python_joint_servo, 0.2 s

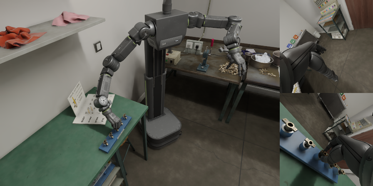R joints -8 55 4 57 103 -51 -91, 379 -583 66, 10 -14 -98, 82 58 0, 8, tips 13 25 104, 13 54 105, 6 36 63, -8 34 55, -18 33 50. L joints 80 61 -87 118 50 -69 64, 524 220 316, 0 0 -100, -100 0 0, 81, tips 13 10 103, 18 -89 104, 3 -90 105, -11 -90 102, -24 -88 86. Torso joints 929. Base. Camera 1047 -675 880, -71 30 -64, 44 90 -6
right.servo_j([-0.141, 0.966, 0.075, 0.996, 1.789, -0.887, -1.595])
right.gripper.move(0.008)
right.move_thumb(0.013, 0.025, 0.104)
right.move_index(0.013, 0.054, 0.105)
right.move_middle(0.006, 0.036, 0.063)
right.move_ring(-0.008, 0.034, 0.055)
right.move_little(-0.018, 0.033, 0.050)
left.servo_j([1.397, 1.057, -1.517, 2.059, 0.876, -1.202, 1.126])
left.gripper.move(0.081)
left.move_thumb(0.013, 0.010, 0.103)
left.move_index(0.018, -0.089, 0.104)
left.move_middle(0.003, -0.090, 0.105)
left.move_ring(-0.011, -0.090, 0.102)
left.move_little(-0.024, -0.088, 0.086)
torso.move(0.929)
base.move(0.000, 0.000, 0.000)

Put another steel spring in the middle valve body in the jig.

right.gripper.move(0.003)
right.move_thumb(0.013, 0.028, 0.104)
right.move_index(0.013, 0.049, 0.105)
right.move_ring(-0.008, 0.033, 0.056)
right.move_little(-0.018, 0.033, 0.051)
